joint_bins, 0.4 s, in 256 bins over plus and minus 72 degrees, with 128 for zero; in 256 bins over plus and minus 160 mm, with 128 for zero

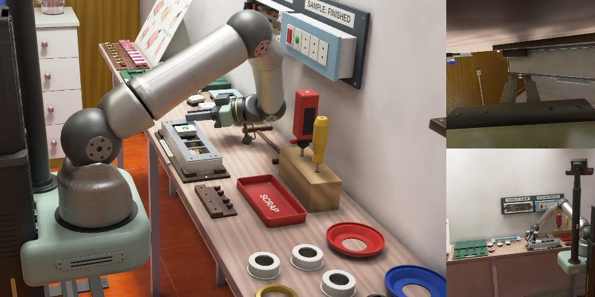R joints -8 58 32 92 39 82 41, 342 388 62, -85 48 -21, -49 -87 -4, 15. Torso joints 412. Base. Camera -50 -1048 619, 29 87 -40, 95 -31 3

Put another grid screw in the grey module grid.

123 120 126 125 120 129 131 34 128 128 128 128
